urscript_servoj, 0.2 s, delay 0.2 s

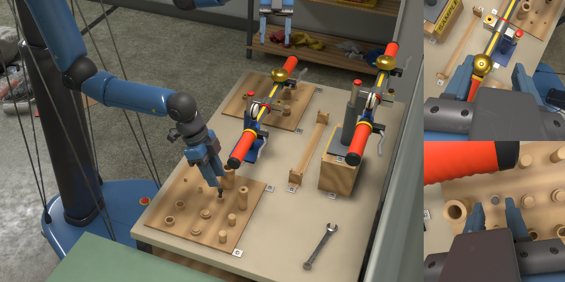R joints 5 10 87 2 -73 -5, 588 -250 86, 41 0 -91, 1 -100 0, 33. L joints 4 28 96 39 -108 -58, 610 119 307, 20 -59 -78, -95 -32 0, 58. Torso joints 836. Base. Camera 1016 -1218 1088, -32 70 -64, 91 40 -1
servoj([0.0829, 0.1724, 1.5131, 0.0347, -1.2679, -0.0944]) # right
rq_move(166) # right
servoj([0.0714, 0.4854, 1.6708, 0.6824, -1.8811, -1.0120]) # left
rq_move(98) # left
set_torso([0.836])
set_base([0.000, 0.000, 0.0000])

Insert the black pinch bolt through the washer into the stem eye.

servoj([0.0831, 0.1843, 1.4827, 0.0351, -1.2522, -0.0927]) # right
servoj([0.0715, 0.4861, 1.6690, 0.6823, -1.8805, -1.0125]) # left
set_base([0.000, 0.000, -0.0003])
